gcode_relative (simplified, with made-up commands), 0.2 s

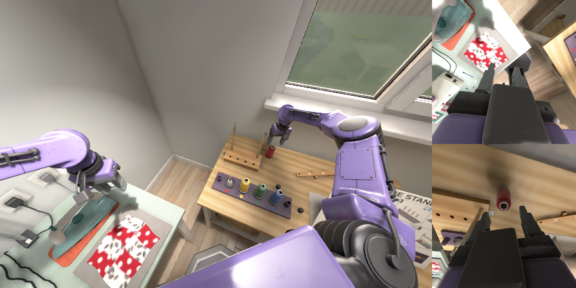R 552 -533 145, -1 0 -100, -29 -96 0, 66. L 421 228 330, 0 0 -100, -9 -100 0, 40. Base. Camera 125 -24 782, 62 -20 -76, -31 -95 0

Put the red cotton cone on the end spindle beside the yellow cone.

T1 G91 G1 X0.0 Y-0.6 Z-3.7
